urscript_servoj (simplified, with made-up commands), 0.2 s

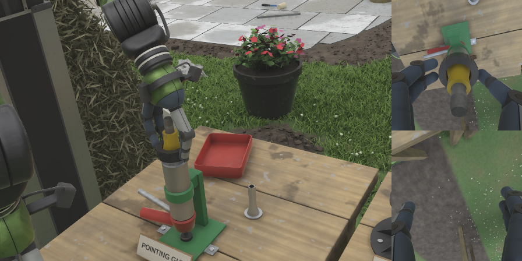R joints 18 43 34 -4 -112 -7, 611 -399 225, 8 -2 -100, 98 -20 8, 126, tips 0 -75 146, 12 74 147, -12 74 147. L joints -35 10 86 -17 -60 -154, 517 -54 228, -1 1 -100, 98 -22 -1, 58, tips 0 39 145, 12 -36 146, -12 -36 146. Torso joints 834. Camera 1039 -525 640, -61 63 -48, 75 65 -11
right: servoj([0.3117, 0.7485, 0.6007, -0.0739, -1.9569, -0.1148])
right: rq_move(0)
right: set_thumb([0.000, -0.075, 0.146])
right: set_index([0.012, 0.074, 0.147])
right: set_middle([-0.012, 0.074, 0.147])
left: servoj([-0.6154, 0.1831, 1.4955, -0.2899, -1.0481, -2.6823])
left: rq_move(138)
left: set_thumb([0.000, 0.039, 0.145])
left: set_index([0.012, -0.036, 0.146])
left: set_middle([-0.012, -0.036, 0.146])
set_torso([0.834])

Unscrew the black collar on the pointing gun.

right: servoj([0.3124, 0.7474, 0.6027, -0.0742, -1.9574, -0.1156])
left: servoj([-0.6121, 0.1752, 1.5040, -0.2734, -1.0293, -2.7150])
left: rq_move(145)
left: set_thumb([0.000, 0.038, 0.146])
left: set_index([0.012, -0.033, 0.146])
left: set_middle([-0.012, -0.032, 0.146])
